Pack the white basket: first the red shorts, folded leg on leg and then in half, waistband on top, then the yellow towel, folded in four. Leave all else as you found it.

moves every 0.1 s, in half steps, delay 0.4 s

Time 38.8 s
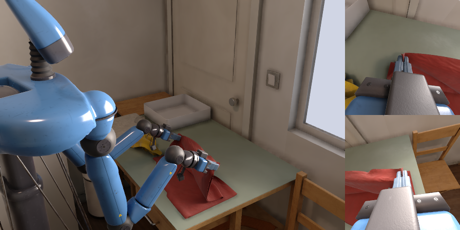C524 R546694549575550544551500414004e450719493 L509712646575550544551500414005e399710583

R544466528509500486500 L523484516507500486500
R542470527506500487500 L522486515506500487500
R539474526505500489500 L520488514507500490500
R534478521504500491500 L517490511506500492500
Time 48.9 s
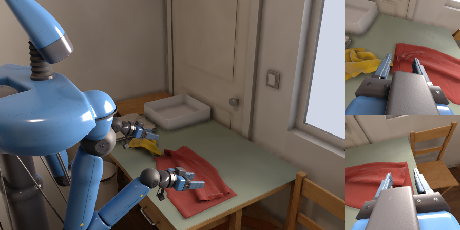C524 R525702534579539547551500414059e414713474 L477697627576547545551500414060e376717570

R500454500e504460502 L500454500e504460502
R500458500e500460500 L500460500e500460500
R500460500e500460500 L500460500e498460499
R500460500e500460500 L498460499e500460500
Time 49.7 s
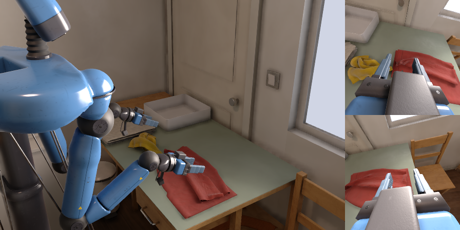C524 R525683534579539547551500414059e415696474 L477679628576547545551500414060e377700571

R500460500e498460499 L500462500e498460499
R498460499e498460499 L500460500e500460500
R500458500e500460500 L500458500e502460501
R500460500e500460500 L500460500e498460499
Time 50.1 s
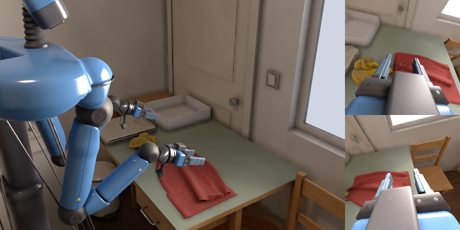C524 R525674534579539547551500414059e415687475 L477669628576547545551500414060e377691571

R500460500e500460500 L500460500e498460499
R500462500e498460499 L500460500e498460499
R500462500e498460499 L500460500e498460499
R500464500e496458498 L500466500e496460498
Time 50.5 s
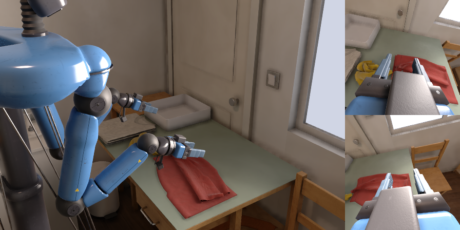C524 R525665534579539547551500414059e415679474 L477661628576547545551500414060e377682571

R500474500e495460497 L498476499e491464496
R500486500e495476497 L498486499e495480497
hold
hold
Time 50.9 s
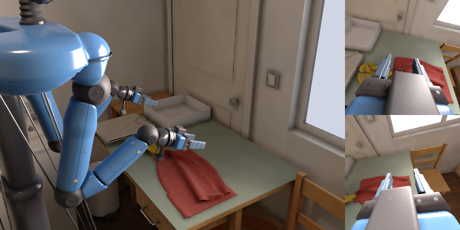C524 R525657534579539547551500414059e415670474 L477652628576547545551500414060e377673571

R500498500
hold
hold
B502500499
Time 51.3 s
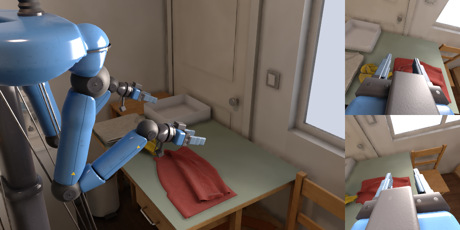C524 R525653534579539547551500414059e414664474 L477649627576547545551500414060e376668570

B508498496
L502500501 B517496492
B526494488
B531493485
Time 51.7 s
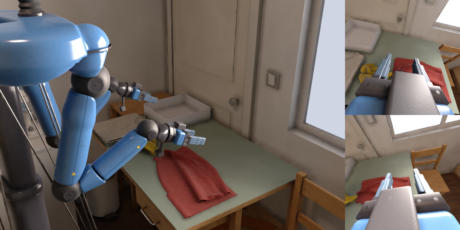C524 R525653534579539547551500414059e414664474 L477649628576547545551500414060e376668570

B532493485
B529494487
B522495489
B513497493
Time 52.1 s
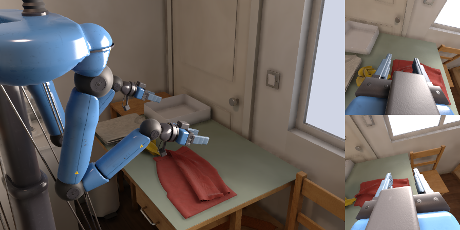C524 R530653534580538545549500413059e419664477 L484648628577547543549500413060e383668574

hold
hold
hold
hold
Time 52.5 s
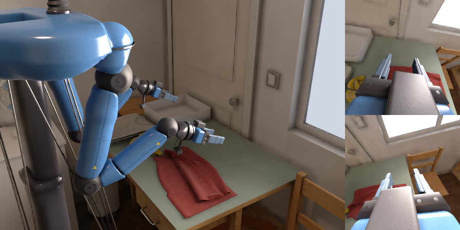C524 R545654536582539542545500411059e429664483 L503649633578548540545500411060e397668581

hold
hold
hold
hold
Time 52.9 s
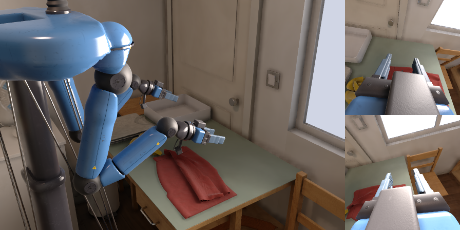C524 R544653535582539542545500411059e429664483 L502648632579547540545500411060e398668581

hold
hold
R501506503496496500500 L498508499501504503500
R504514506492490503500 L498516499503510508500
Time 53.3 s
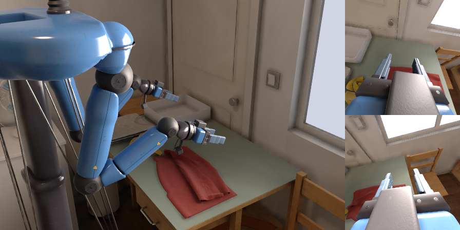C524 R545653536582539542545500411059e429664483 L503649632579547540545500411060e398668582

R503518508489488504500 L497520501504512511500
R503520508489488504500 L497520501502512510500
R500522509488486505500 L496522500504514511500
R500524509487484505497 L494526499505514513500
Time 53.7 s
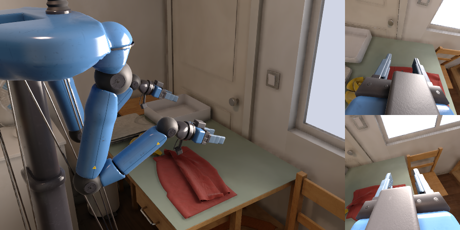C524 R544654536582540542546499411059e429664483 L502649632579548539544500410060e398668582

R501524507485484504500 L494528499504514515500
R502526510484484506500 L496528500504516515497
R504530511484482506500 L496530500504518515500
R504530511484482506500 L494532499504520515500
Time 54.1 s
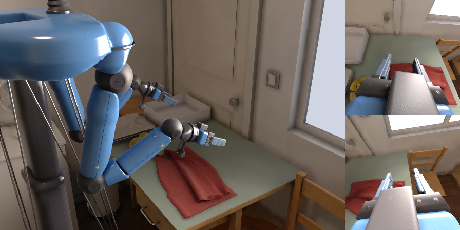C524 R545658537576546546555494417059e432665486 L502654632578553532534506406060e397668582

R502532510483480507500 L494534499504520515500
R501532512481480506500 L491534500505520518500
R501532512479478506500 L491536500505520518500
R501534512479478506500 L491538500505522518500
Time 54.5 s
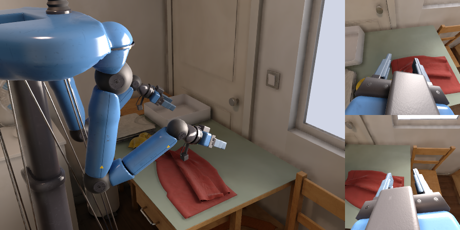C524 R545664540568554550565486426056e437667488 L500661632575561525522512403060e398668583

R502536510480478508497 L491538500506522519500
R502536510480478508500 L491538500506522519497
R502536510479476507500 L491538500506522521500
R502536510479476507500 L489540499506524521496
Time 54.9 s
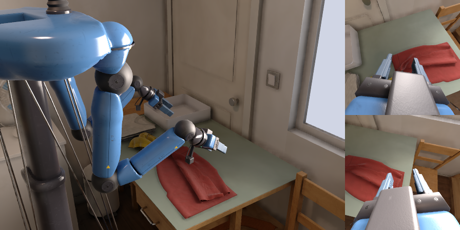C524 R546672542557564551577480439056e443668490 L499668632570570515504517402057e400668585

R502536510479478507500 L489540499506524521500
R502538510479476507500 L488540501506522521500
R502538510479476507500 L488540501506522521500
R502536510479476507496 L488538501506524521500
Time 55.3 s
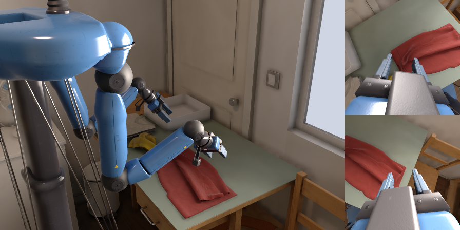C524 R546680544544575549587477457053e451669493 L497677632561579507485521403057e402667587

R503534508479476507500 L490538502506524519500
R503534508479478506500 L490538502506522519497
R503534508479478506500 L488536501504522520500
R501532507481478506500 L488534503505522518496
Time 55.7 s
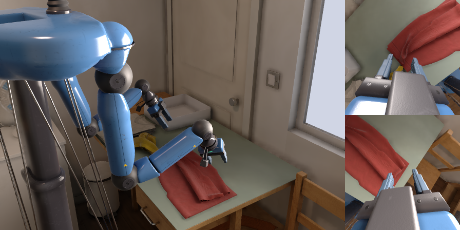C524 R547688547531585543595476478053e459669495 L494686632549587501464521409053e405666589

R502532505481480506500 L488536503505520518500
R503532508481480506500 L490534502505520518500
R504528506481480506500 L490532502506520516500
R502528505482480505497 L490530502506518516500
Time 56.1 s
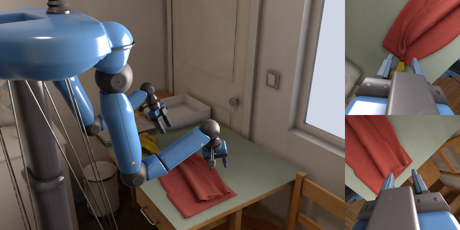C524 R547696549520592533598479499049e466669499 L492695632536593497446518418049e408665591

R502526505484482506500 L492528503506518516500
R503524504484484506500 L492526503504518515497
R502522505485484504500 L490526502505516513500
R502522505487484505496 L492524503505514512500
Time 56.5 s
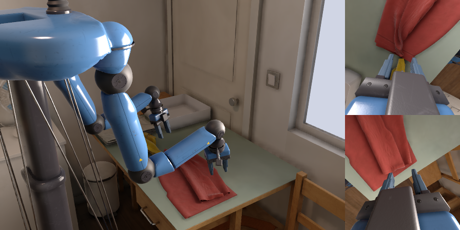C524 R548703550511597522598485517049e473667503 L490702633523597496431513428049e411664593

R503520504487486505500 L493520501504514511500
R503516504489488504500 L493518501504512511500
R501516503490488502500 L494518504504512511500
R501514503492490503500 L495516502502510510500
